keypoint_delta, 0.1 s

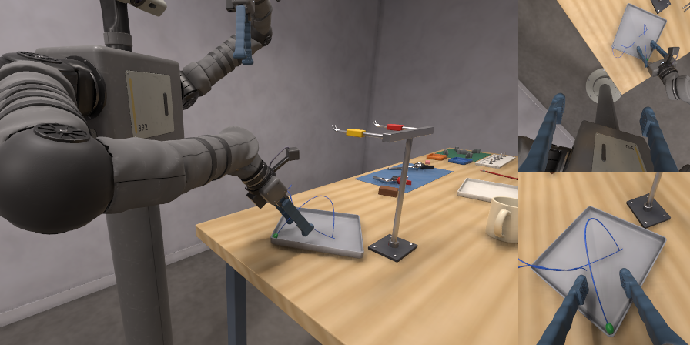R 97 301 619, 58 76 28, 43 0 -90, 54. L -40 -95 817, 0 100 0, -10 0 -99, 124. Camera 348, 0 27 96, 100 0 0

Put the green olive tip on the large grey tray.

R500500500483500536517500464
